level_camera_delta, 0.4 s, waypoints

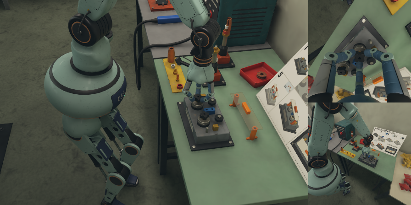R 152 732 818, 0 100 0, 92 0 38, 23, tips 0 -20 145, 17 11 145, -16 9 145. Base. Camera 828, 0 68 73, 100 0 0

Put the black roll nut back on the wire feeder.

R501501503500602499485t500509496i488493494m511494495 B500500500
